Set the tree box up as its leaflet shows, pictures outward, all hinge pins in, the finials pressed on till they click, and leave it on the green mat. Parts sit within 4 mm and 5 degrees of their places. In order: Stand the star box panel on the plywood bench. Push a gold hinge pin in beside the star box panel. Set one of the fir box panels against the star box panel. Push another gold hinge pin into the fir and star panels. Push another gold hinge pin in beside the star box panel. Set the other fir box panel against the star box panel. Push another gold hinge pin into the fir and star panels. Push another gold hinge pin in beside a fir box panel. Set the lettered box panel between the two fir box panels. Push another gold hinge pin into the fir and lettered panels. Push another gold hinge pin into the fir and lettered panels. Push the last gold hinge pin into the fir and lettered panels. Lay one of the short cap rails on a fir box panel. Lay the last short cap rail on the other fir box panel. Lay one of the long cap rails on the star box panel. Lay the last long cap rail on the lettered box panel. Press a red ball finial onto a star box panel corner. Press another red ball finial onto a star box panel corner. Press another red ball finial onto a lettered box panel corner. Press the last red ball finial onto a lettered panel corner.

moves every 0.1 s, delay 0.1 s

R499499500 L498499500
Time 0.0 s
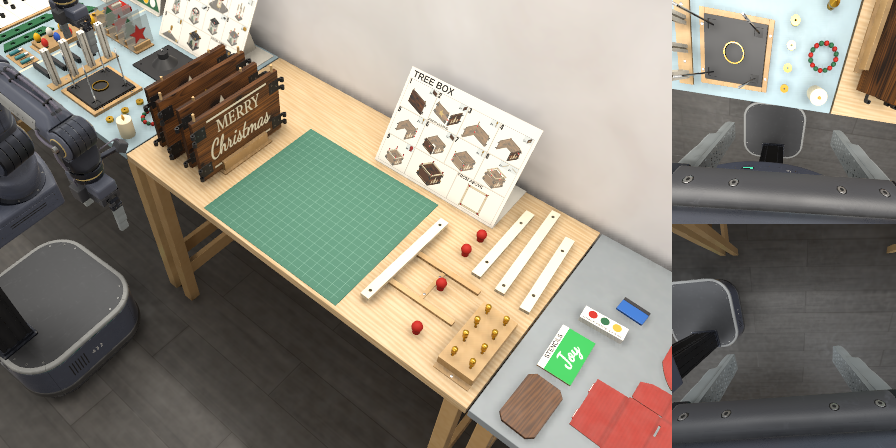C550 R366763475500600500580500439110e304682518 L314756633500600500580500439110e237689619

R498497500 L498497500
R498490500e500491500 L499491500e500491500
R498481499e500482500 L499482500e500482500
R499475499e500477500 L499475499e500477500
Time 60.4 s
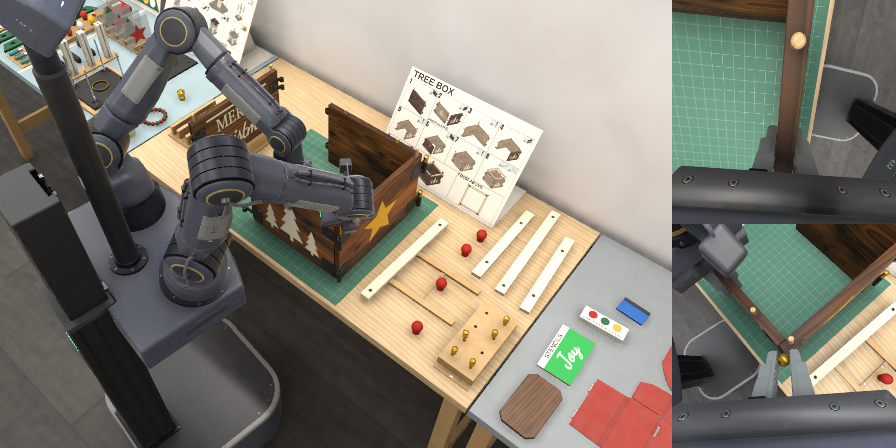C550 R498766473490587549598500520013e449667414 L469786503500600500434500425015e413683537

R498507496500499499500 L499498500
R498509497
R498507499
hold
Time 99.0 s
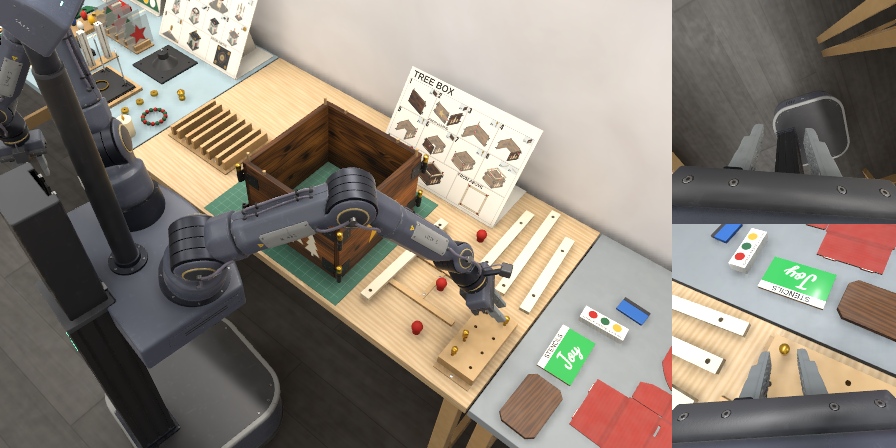C550 R594809438560579488480500402030e502709438 L298791534500600500595500532046e340667540

hold
hold
R498499501
hold
hold
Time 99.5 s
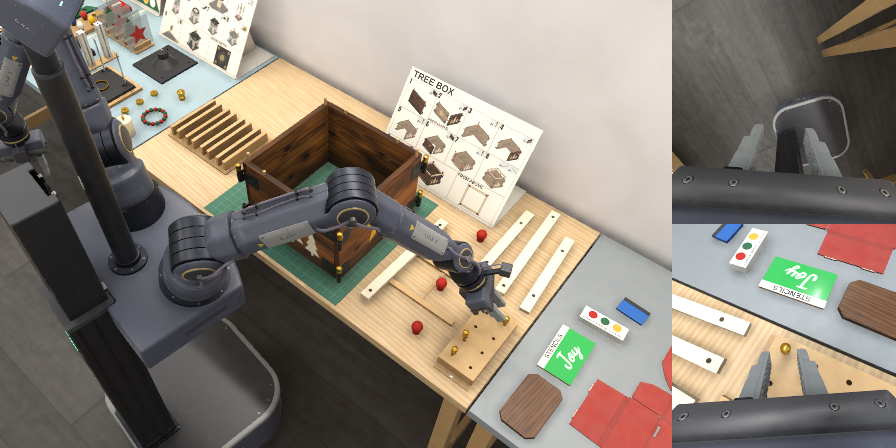C550 R594809438560579488480500402030e502709438 L298791534500600500595500532046e340667540

hold
R503505498
R507511497
R509513497
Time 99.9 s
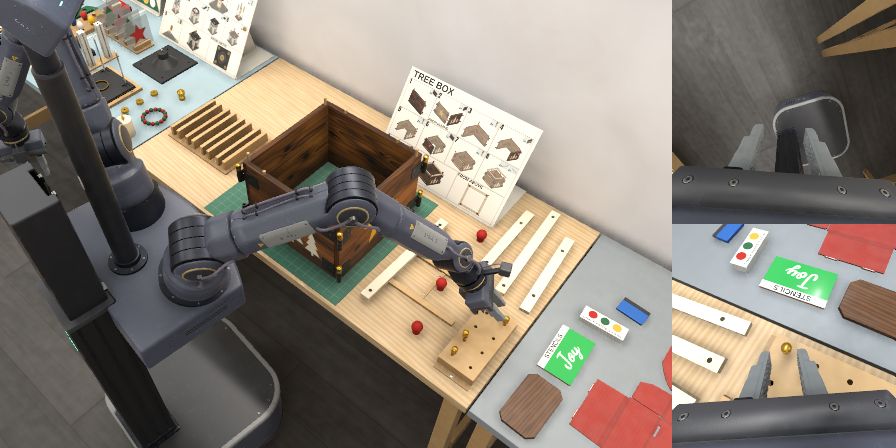C550 R594809438560579488480500402030e502709438 L298791534500600500595500532046e340667540

R508510498
R506508497
R504506499
R502503499
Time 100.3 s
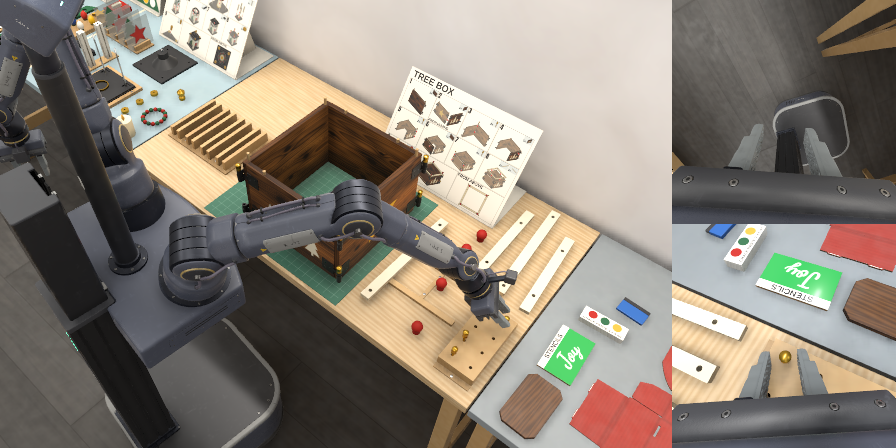C550 R598815437560579488480500402030e505717437 L298791534500600500595500532046e340667540

hold
hold
R499498499500500500470
hold
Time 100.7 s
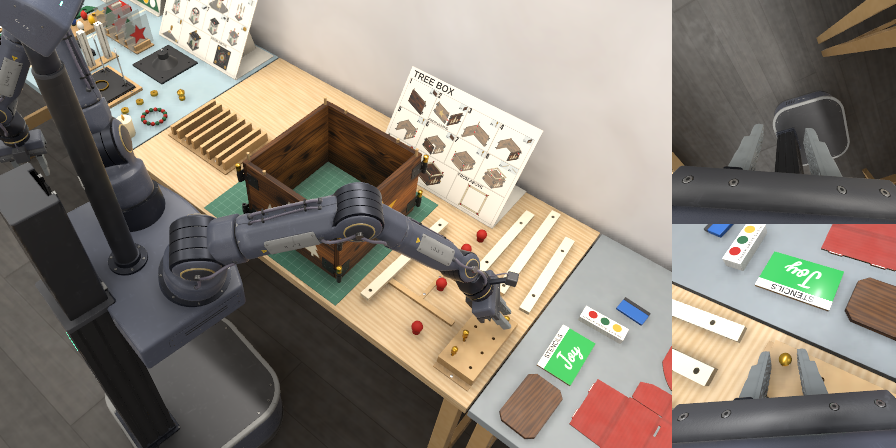C550 R598816437560579488480500402030e505717437 L298791534500600500595500532046e340667540

hold
hold
hold
hold
